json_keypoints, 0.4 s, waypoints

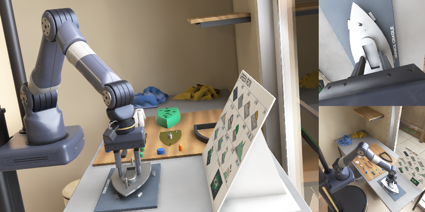R 420 -404 843, 0 1 -100, -100 1 0, 39. Base. Camera 591 -1496 1269, -6 97 -22, 99 3 -12
{"arm": {"points": [419.5, -404.4, 963.0, 449.6, -403.9, 843.1, 390.2, -403.4, 842.9]}, "base": [0.0, 0.0, 0.000]}

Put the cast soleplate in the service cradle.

{"arm": {"points": [419.7, -402.7, 963.3, 444.1, -402.2, 843.4, 396.4, -401.8, 843.2]}}
